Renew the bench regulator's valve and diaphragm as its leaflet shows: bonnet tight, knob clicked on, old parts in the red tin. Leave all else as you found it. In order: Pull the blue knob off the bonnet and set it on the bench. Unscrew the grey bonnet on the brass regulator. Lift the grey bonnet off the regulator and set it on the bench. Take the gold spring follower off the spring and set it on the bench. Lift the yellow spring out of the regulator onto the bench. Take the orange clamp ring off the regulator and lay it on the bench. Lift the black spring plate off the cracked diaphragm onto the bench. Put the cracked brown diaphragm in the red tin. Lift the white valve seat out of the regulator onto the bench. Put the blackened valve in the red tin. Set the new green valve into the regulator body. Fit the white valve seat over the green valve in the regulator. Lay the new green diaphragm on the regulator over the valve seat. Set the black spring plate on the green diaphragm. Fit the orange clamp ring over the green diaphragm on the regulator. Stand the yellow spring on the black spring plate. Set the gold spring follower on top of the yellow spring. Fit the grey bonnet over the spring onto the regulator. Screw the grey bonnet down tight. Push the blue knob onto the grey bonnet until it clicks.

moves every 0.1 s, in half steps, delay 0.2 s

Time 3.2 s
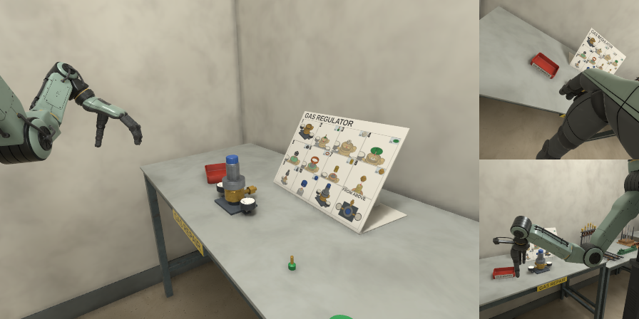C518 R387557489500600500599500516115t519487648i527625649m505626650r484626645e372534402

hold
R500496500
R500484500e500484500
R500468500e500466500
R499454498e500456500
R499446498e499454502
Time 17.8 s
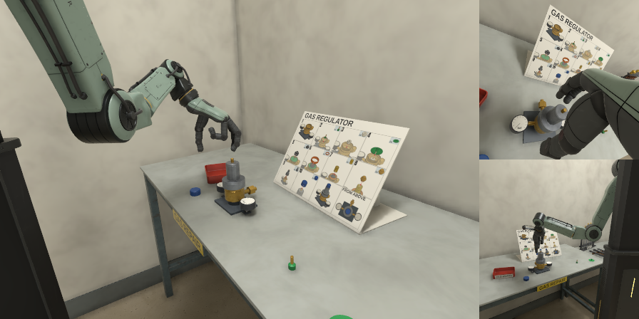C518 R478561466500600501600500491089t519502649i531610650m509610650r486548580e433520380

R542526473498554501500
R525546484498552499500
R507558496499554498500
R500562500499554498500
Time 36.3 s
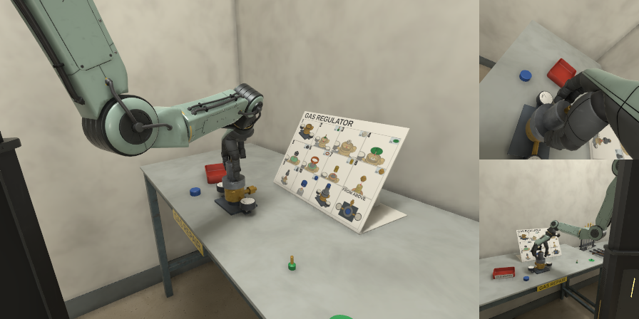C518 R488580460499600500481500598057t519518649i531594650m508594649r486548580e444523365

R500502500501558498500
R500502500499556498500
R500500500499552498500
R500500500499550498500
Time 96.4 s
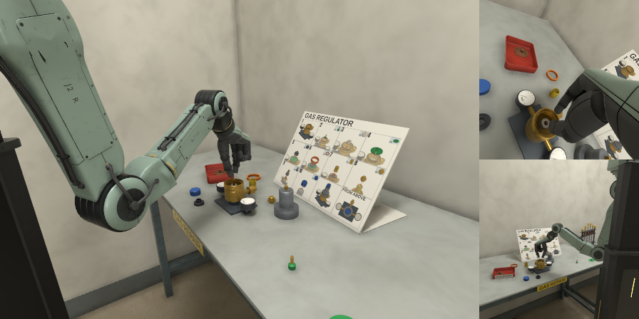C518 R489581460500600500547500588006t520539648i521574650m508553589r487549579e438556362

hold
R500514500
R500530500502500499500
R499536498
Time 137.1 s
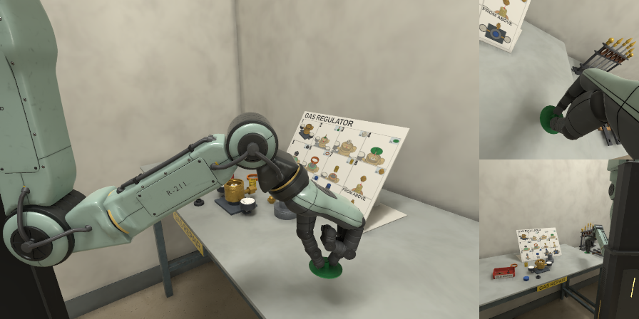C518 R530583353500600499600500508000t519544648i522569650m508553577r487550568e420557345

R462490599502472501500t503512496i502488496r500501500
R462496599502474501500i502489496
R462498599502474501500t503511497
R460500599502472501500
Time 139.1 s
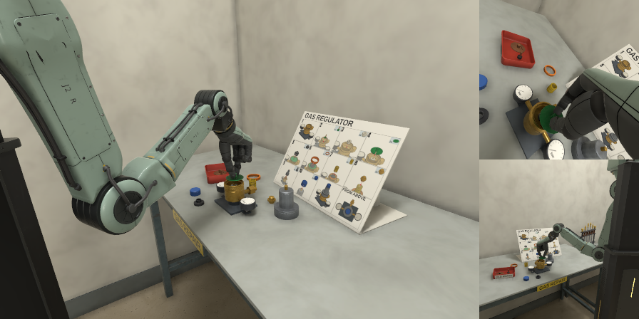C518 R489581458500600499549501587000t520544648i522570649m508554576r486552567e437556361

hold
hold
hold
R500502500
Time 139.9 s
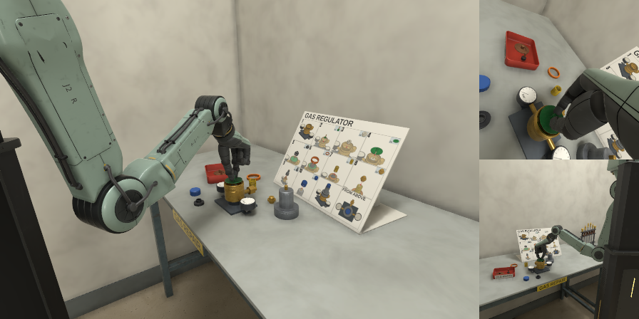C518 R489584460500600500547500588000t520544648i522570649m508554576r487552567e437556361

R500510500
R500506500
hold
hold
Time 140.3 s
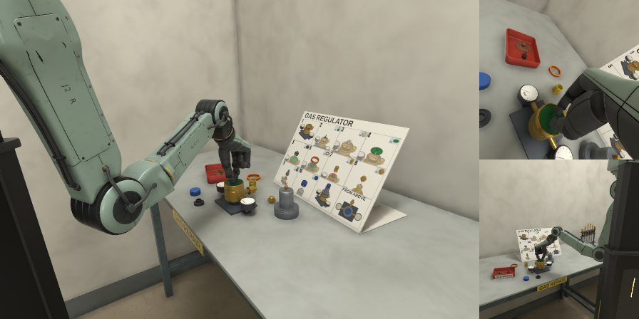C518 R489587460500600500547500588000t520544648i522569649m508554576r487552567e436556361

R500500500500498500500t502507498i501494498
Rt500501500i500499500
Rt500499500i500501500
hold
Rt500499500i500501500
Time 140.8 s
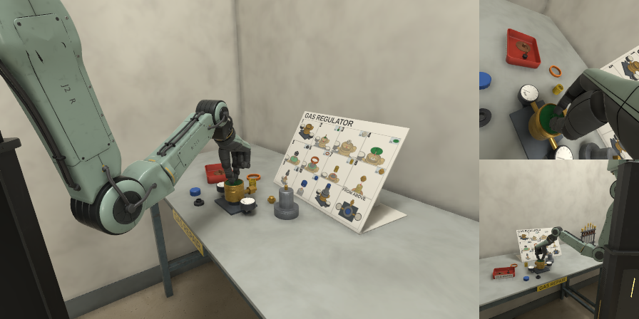C518 R489587460500600500546500589000t520544648i522570650m508554576r486552567e436556361

R500498500t500499500
R500480500t500495500i499505500m500500501r500500501
R496462501t500490500i498510500m500500502r500498505
R476460503m500499509r500497508
R452470506i499505500m500499506r500497508
R428486511m500497506r500499506
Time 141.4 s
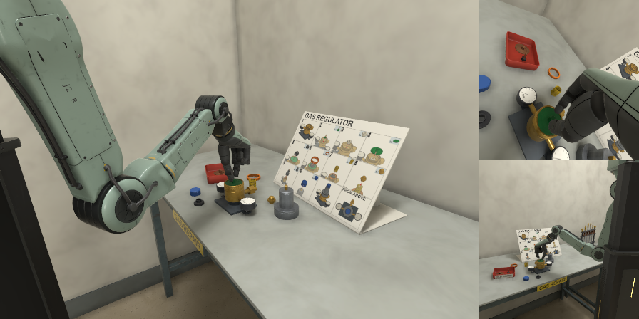C518 R488583460500600500546500589009t519537648i521576650m508554577r487551569e437556362

R414500513t500499500m500498505r500500504
R412512513m500499504r500500503
R416522512
R430536510501500502500m500501502
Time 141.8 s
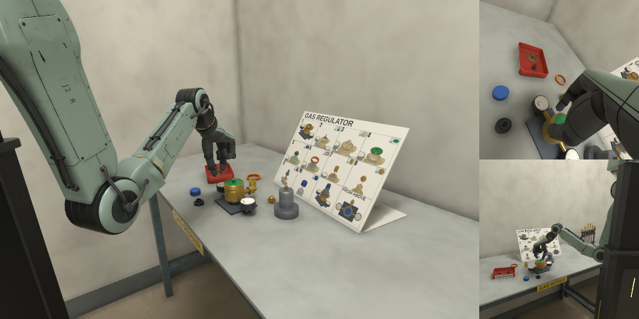C518 R474579462501600500546500589015t519532648i520581650m508550585r487548578e433556360

R450544506
R474538503m500501502
R490526501m499501501
R498514501
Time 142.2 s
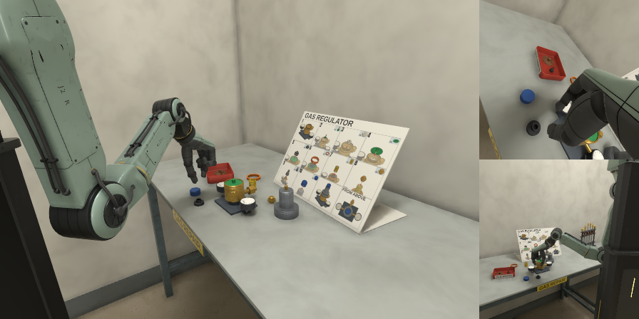C518 R460585464501600500547500589016t519532648i520581650m508551588r487548580e430557356

R500504500m500501501
hold
hold
R499512498
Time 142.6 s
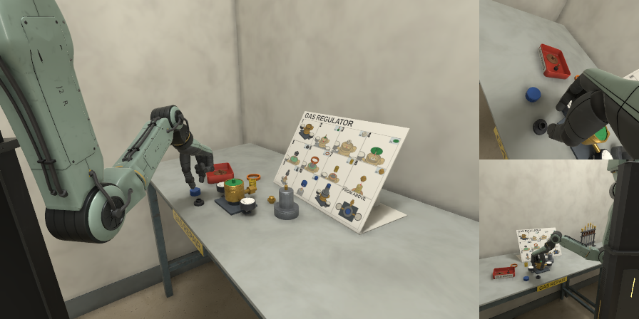C518 R457590464500600500546500589016t519532648i520581650m508552589r487548580e429557355

R499528498502500499500
R499546498
R499558498504500499500
R499552498
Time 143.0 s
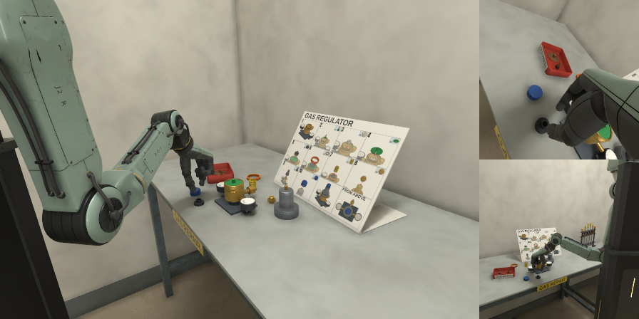C518 R457594464500600501546499589016t519532648i520581650m508552590r487548580e429557354

R499536498
R500522500
R500512500
hold
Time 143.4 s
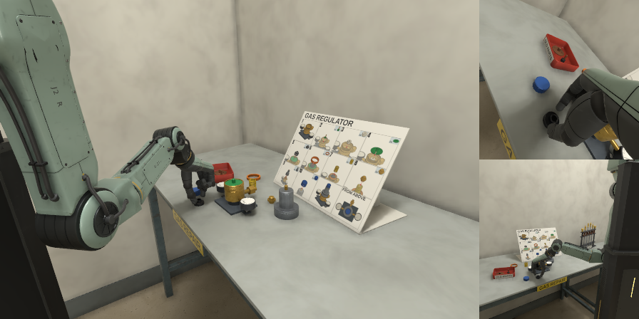C518 R457604464500600502546498589016t519532648i520581650m508552590r487548580e428558350

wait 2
Rt500502500i500497500
Rt500506500i500494500
Rt500509500i501491500
Rt500510500i501490500
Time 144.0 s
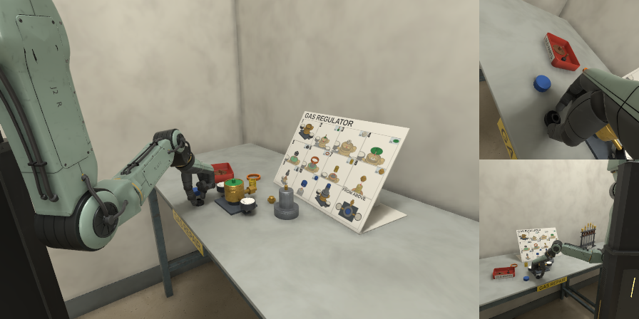C518 R457605464501600502546498589016t519532648i520581650m508552590r487548580e428558350

Rt500502499i500497499m500500499r500500499
Rt501504498i501495498m500499496r500500496
R500496500
R500484500t501506499i501494499m500500496r500500496
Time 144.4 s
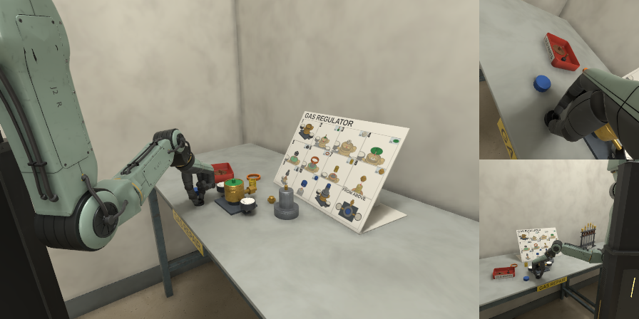C518 R457605464501600502546498589005t519539648i521573650m508552589r487548579e428558350

R504460501m500500496r500500497
R508434500m500500496r500500497
R518416497t501506499m500500496r500501497
R534412496i501494498m500500496r500501497
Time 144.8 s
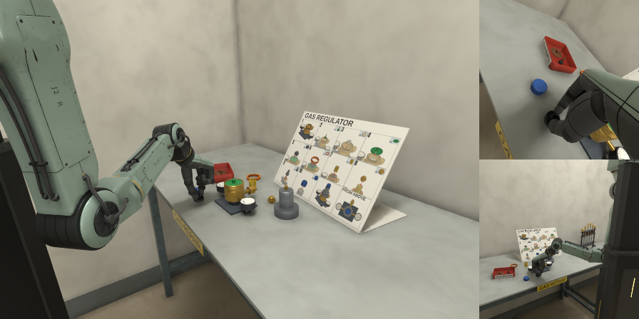C518 R458599464501600502547498588004t520539648i521572650m508552584r487548574e428558351

R555420494
R574436491t500507498m500501497r500501497
R586456489
R595472489
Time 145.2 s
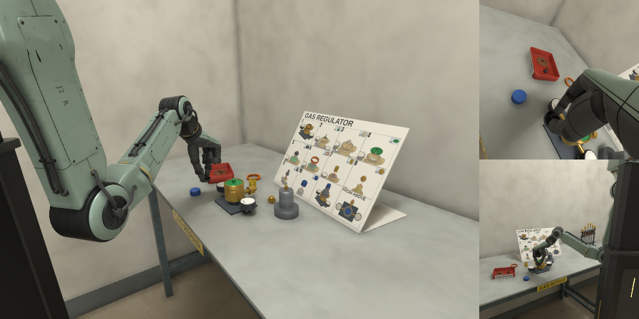C518 R467581463501600502546498589004t520539648i522572650m508552579r487549571e431557356

R585492490m500501498r500501499
R562514492i500498500m500501499
R536522494t500494502i499506502m499499513r500498511
R512516499499502498500t499498502i499503502
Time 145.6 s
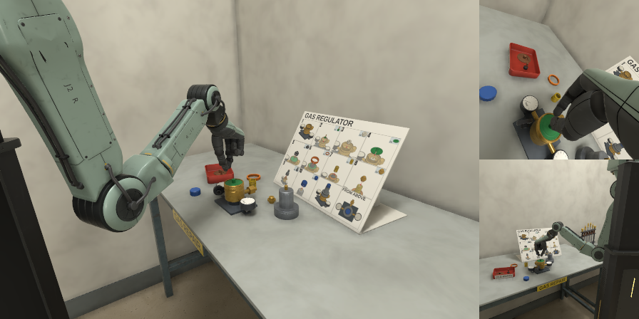C518 R484576461500600502546498589000t520546647i522567648m508553577r487550568e437556362

R500508500t500498501i500501501m500500509
Rt500500501i500500501m500501502r500500503
R500502500t500501500i500499500
Rt500500501m500500501
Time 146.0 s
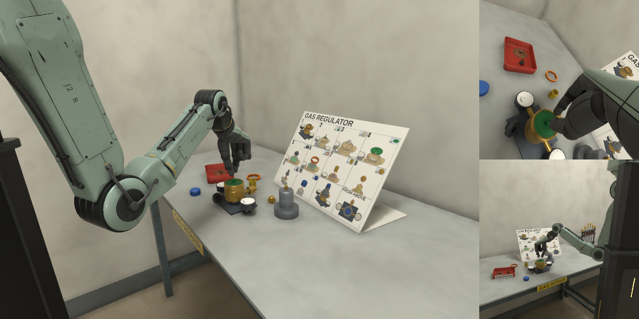C518 R489580460501600502547498588000t519543648i522569650m508552589r487548579e437556362

Rt500501500
hold
hold
hold
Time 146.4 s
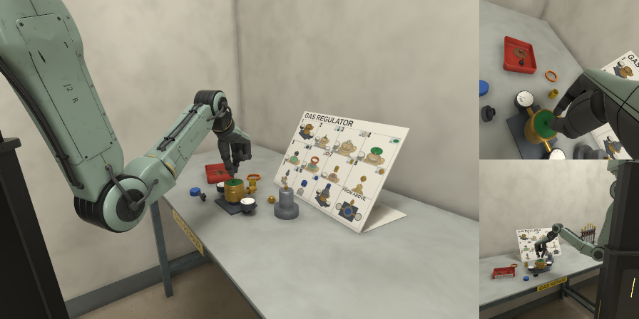C518 R489580460501600502547498588000t519543649i522569650m508553590r487548580e437556362

hold
hold
hold
hold
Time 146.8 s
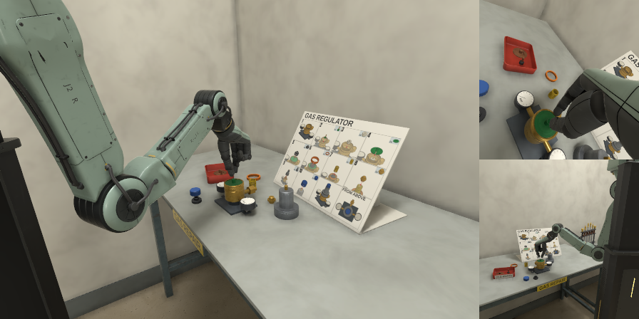C518 R489580460501600502547498588000t520544649i522569650m508553590r487548580e437556362

R483500505500496500500t500498500i500502500
R461500509500490500500t500494500i499505500
R434500515498484501500t500491500i499508500
R413500521498480501500t500490500i499510500
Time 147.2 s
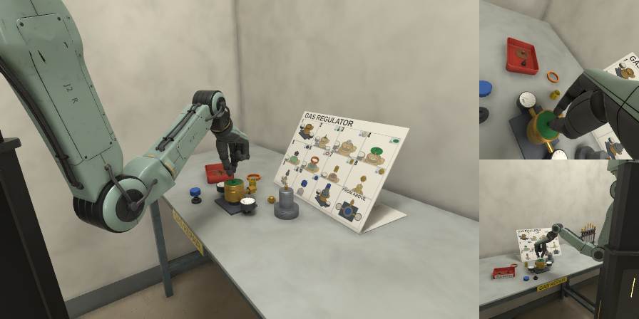C518 R486580461501600502545498589000t519543649i522570650m508553590r487548580e437556362

R403504524498478501500i499508500
R402512522499478502500t500496500
R414526521501480502500
R432538516501484502500
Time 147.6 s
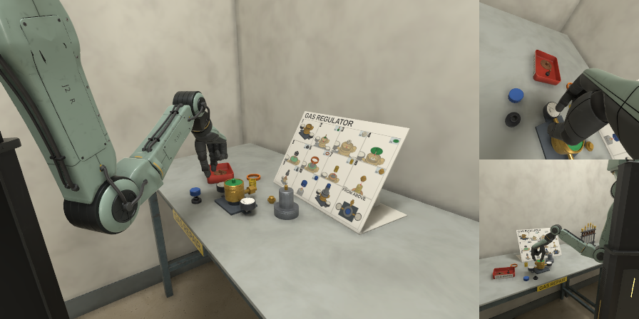C518 R467581465501600500531500595015t519532649i520580650m508553590r487548580e434556361

R459538510
R485530505501496502500
R496518501
hold
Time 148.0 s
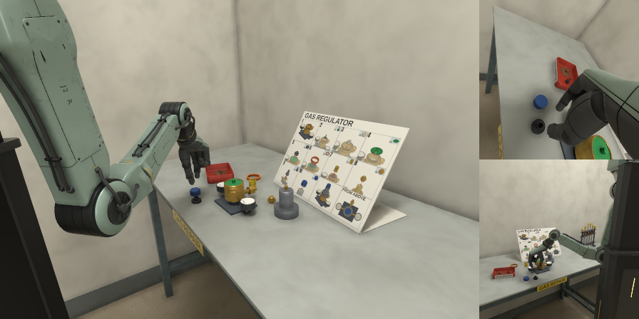C518 R455588468500600500522500598016t519531649i520581650m508553590r487548580e431557359

hold
hold
R502512499
R502528499
R500548500502500499500
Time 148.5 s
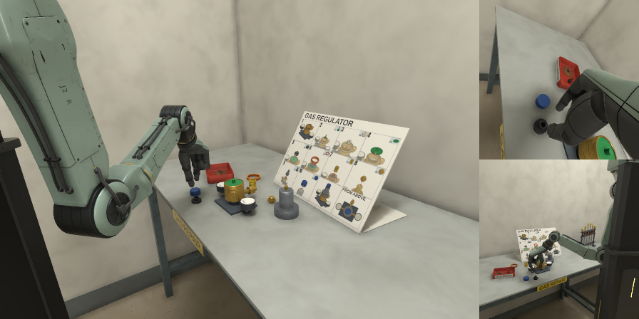C518 R454590468500600500521500598016t519531649i520581650m508553590r487548580e431557358

R500560500504500499500
R500552500
R500536500
R500522500
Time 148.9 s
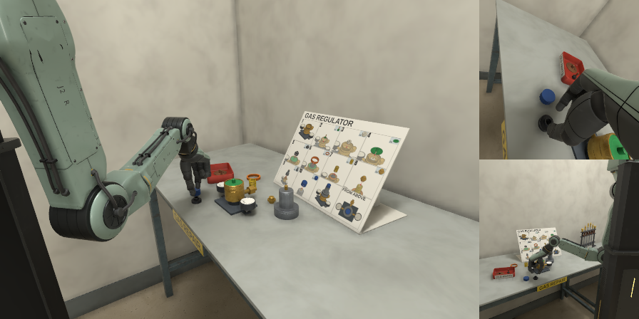C518 R454599468500600501521499598017t519531649i520581650m508553590r487548580e430557356

R499512498
hold
R500500500
hold
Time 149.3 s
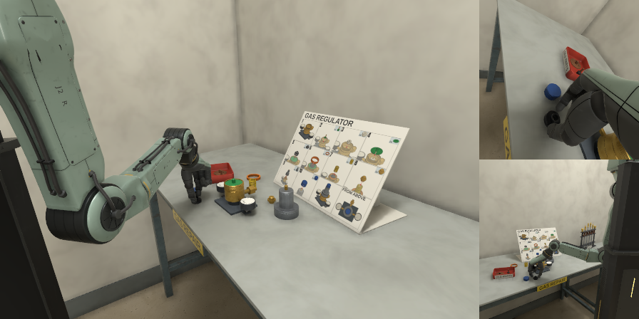C518 R454605468500600502521498598017t519531649i520581650m508553590r487548580e430557355

hold
Rt500505500i500496500
Rt500508500i500493500
Rt500511500i501490500
Rt500505500i501494500
hold
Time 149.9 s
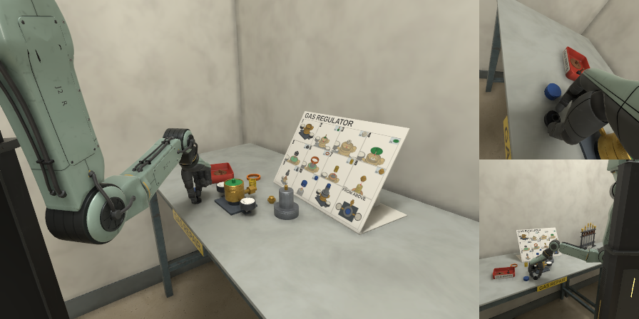C518 R455605469500600502521498598011t519535649i520578650m508553590r487548580e430557355

Rt501503499i501496499m500500499r500500499
Rt501507497i501492497m500499496r500500496
hold
R500494500t501508498i501492498m500500496r500500496
R500484500m500500496r500500497
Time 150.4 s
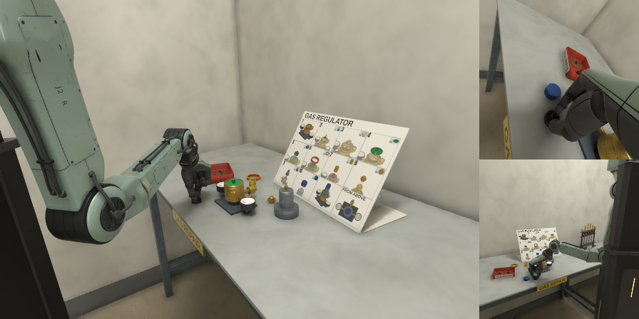C518 R455605469500600502521498598004t519539649i521573650m508552588r487548578e430557355

R504460499t500506499i501494499m500500496r500500497
R508430498500502500500t500504499i500495499m500500496r500501497
R522412496500506500500
R541408490500510500500t501505499
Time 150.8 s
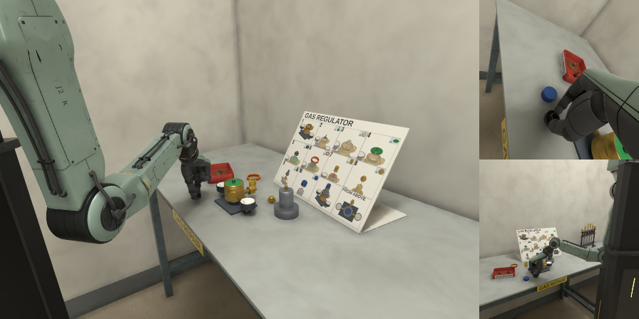C518 R455599468500600502522498598004t520540649i521573650m508552582r487548573e430557355

R562420484500514500500t500504499i500496499r500501500
R582440480498518501500t500503499i500497499m500501499r500501499
R595458476498522501500t500499501i500501501m500500509r500499508
R601474475498524501500t500498501i500501500
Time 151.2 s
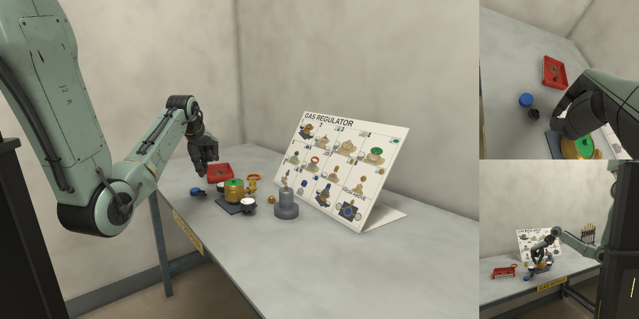C518 R465581466500600503530497595000t520544647i522567649m508552580r487550572e432557359

R589494478498520499500t500502500i500497499m500500504r500499504
R566516483499514498500t500500501i500501501m500500502r500500502
R540524488499510498500t500502500i500499500m500500501r500500501
R515514495t500499501i500502501
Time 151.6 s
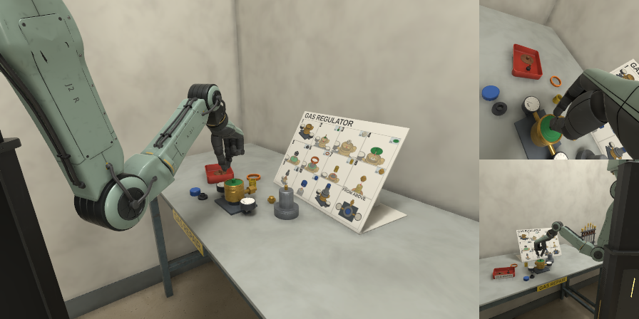C518 R485577461500600502544498590000t520545648i522566649m508552588r487549578e437556363

R502504499i500501500
R500500500500500500500
R491500505t500496500i499505500
R476500511500498500500t500492500i499508500
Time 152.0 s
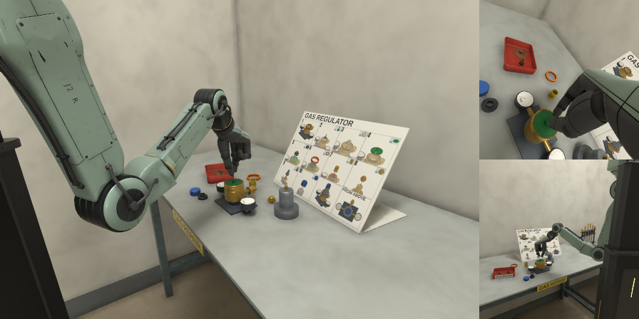C518 R489579460501600502547498588000t520544649i522568650m508552589r487549579e437556362

R453500524500494500500t500491500i499509500
R429500535498492501500
R415504544498492501500
R411512545498490501500
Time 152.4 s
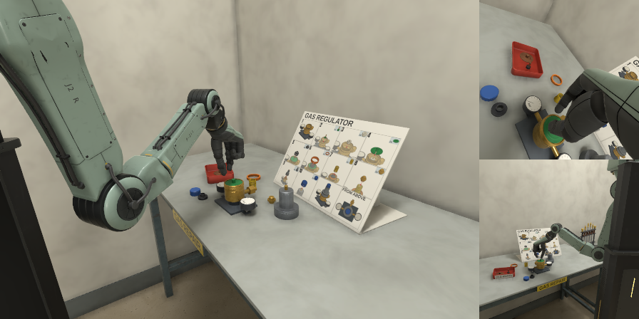C518 R481579464500600501544499590009t520536649i521576650m508552589r487549580e436556363

R422524540500490500500
R437538533501492502500
R458542521501496502500
R482534509
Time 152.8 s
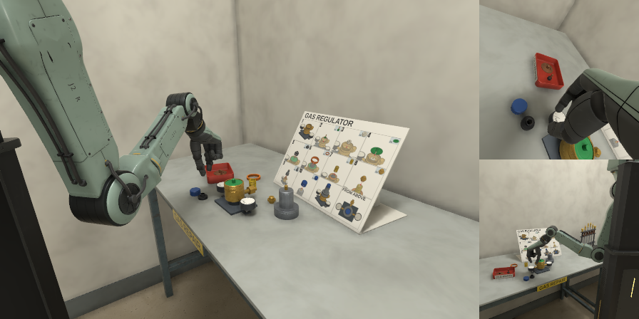C518 R463583473501600500538500592012t520535649i521578650m508552589r487549580e433555365

R494520502
hold
hold
R502502499
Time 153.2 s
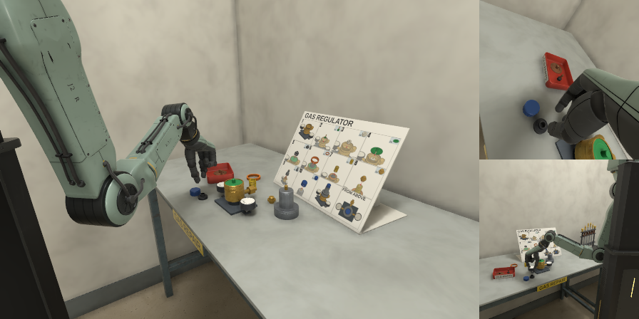C518 R459589475500600500537500593012t520535649i521578650m508552589r487549580e432556365

R502514501
R501528502
R500548500502500499500
R502560499504500499500
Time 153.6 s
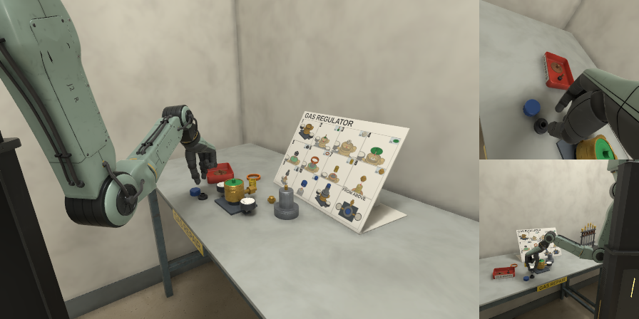C518 R459591475500600500537500593012t520535649i521578650m508552589r487549580e432556364

R502552499
R500536500
R500522500
R500512500
